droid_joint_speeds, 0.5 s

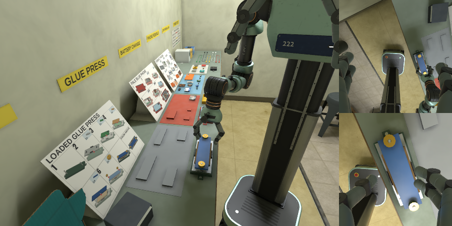R joints -16 4 124 3 -98 85, 364 -256 140, 18 -2 -98, 13 -99 4, 59, tips 0 -38 145, 12 38 146, -12 38 146. L joints 105 -23 11 6 -115 115, 622 -14 591, 0 0 -100, 0 -100 0, 126, tips 0 75 145, 12 -74 147, -12 -74 147. Torso joints 870. Base. Camera 953 44 663, -65 -56 -51, -63 78 -5

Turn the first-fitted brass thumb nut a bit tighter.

[-0.35, 0.16, 0.32, 0.06, 0.22, 0.13, 0.53, 0.000, 0.000, 0.000, 0.000, 0.000, 0.000, 0.000, 0.000, 0.000, 0.00, 0.00, 0.00, 0.00, 0.00, 0.00, 0.00, 0.000, 0.000, 0.000, 0.000, 0.000, 0.000, 0.000, 0.000, 0.000, 0.000, 0.000, 0.000, 0.000]
